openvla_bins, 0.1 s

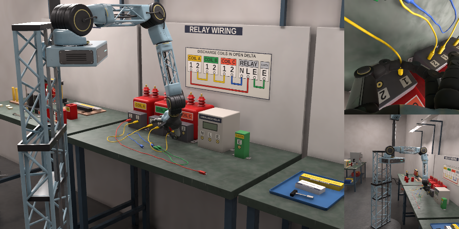R -14 107 2476, -12 62 77, -63 -65 42, 0, tips 0 -14 158, 30 118 162, 0 7 159, -30 119 162. Base. Camera 763, 0 -97 -24

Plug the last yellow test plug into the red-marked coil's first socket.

129 128 129 128 128 128 0 128 128 128 128 126 129 128 128 128 128 125 130 128 128 128
